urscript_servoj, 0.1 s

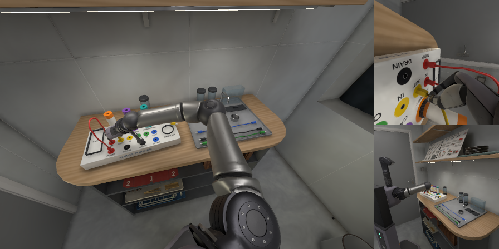R joints 104 43 68 93 -103 -27 -26, 631 -75 942, 62 -17 -76, 27 96 0, 0, tips 13 33 105, 14 43 105, 6 37 55, -8 36 49. Torso joints 732. Base. Head -43 45. Camera 110 -56 1408, 52 -48 -70, -68 -74 0
servoj([1.8099, 0.7446, 1.1820, 1.6187, -1.8049, -0.4761, -0.4532])
rq_move(255)
set_thumb([0.013, 0.033, 0.105])
set_index([0.014, 0.043, 0.105])
set_middle([0.006, 0.037, 0.055])
set_ring([-0.008, 0.036, 0.049])
set_torso([0.732])
set_base([0.000, 0.000, 0.0000])
set_head([-0.7424, 0.7799])

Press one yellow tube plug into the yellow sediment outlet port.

servoj([1.8245, 0.7547, 1.1823, 1.6384, -1.8071, -0.4898, -0.4430])
rq_move(227)
set_thumb([0.013, 0.023, 0.105])
set_index([0.013, 0.056, 0.105])
set_middle([0.006, 0.036, 0.060])
set_ring([-0.008, 0.035, 0.054])
set_base([0.000, 0.000, -0.0001])
